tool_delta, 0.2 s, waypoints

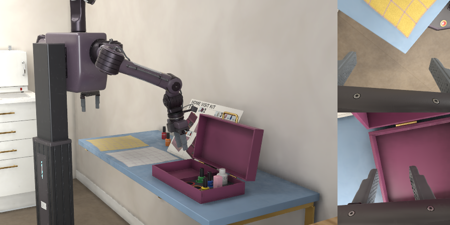R 59 482 1870, 20 98 9, 42 0 -91, 46. L -442 425 2504, 0 100 0, -50 0 -87, 110. Base. Camera 607, 0 18 98, 100 0 0

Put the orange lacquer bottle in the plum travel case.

R510447501501499496500 L500500500 B500500500
